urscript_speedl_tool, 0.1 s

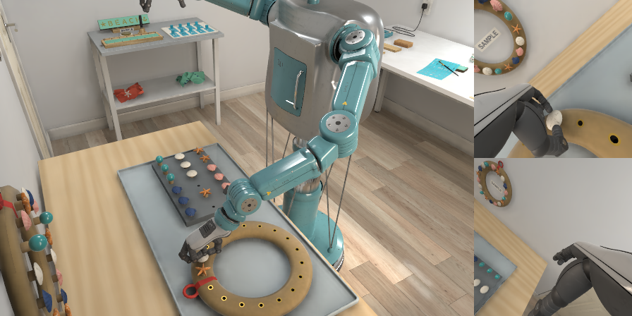R -225 285 1234, 0 100 0, -89 0 -45, 96, tips 15 -12 123, 21 106 124, 4 106 125. L -92 781 660, -5 100 4, 89 2 45, 17, tips 17 -24 106, 17 -68 107, 6 -44 65. Base. Camera 820, 0 57 82, 100 0 0

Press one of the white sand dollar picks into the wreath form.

speedl(in_tool([0.000, 0.000, 0.000, 0.00, 0.00, 0.00]), a=5) # right
rq_move(0) # right
set_thumb([0.000, 0.000, 0.000]) # right
set_index([0.000, 0.000, 0.000]) # right
set_middle([0.000, 0.000, 0.000]) # right
speedl(in_tool([0.005, -0.009, -0.013, 0.00, 0.00, 0.00]), a=5) # left
rq_move(208) # left
set_thumb([0.004, 0.020, -0.002]) # left
set_index([0.000, -0.020, 0.001]) # left
set_middle([0.000, 0.000, 0.000]) # left
set_base([0.000, 0.000, 0.00])
